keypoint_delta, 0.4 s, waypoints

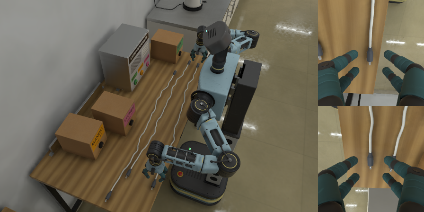R 278 1178 1442, 1 100 4, -95 0 32, 46, tips 19 -31 131, 19 31 131, -19 31 131, -19 -31 131. L -20 1189 562, -2 100 -3, 95 0 -30, 45, tips 19 31 131, 19 -31 131, -19 -31 131, -19 31 131. Base. Camera 2118, 0 76 65, 100 0 0

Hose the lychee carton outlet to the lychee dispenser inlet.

R503502502506499500498500504t500500500i500500500m500500500r500500500 L500501499505501496496501501t500500500i500500500m500500500r500500500 B500500500
